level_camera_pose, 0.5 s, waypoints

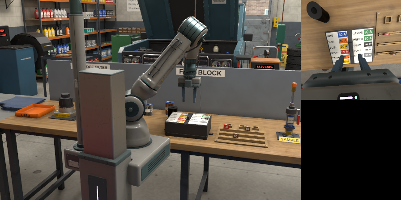R 201 443 1609, 1 100 1, 95 0 -30, 45. Base. Camera 615, 0 27 96, 100 0 0
R550611652501600501595500470045 B500500500

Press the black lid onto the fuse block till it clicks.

R550604652501600501595499469045
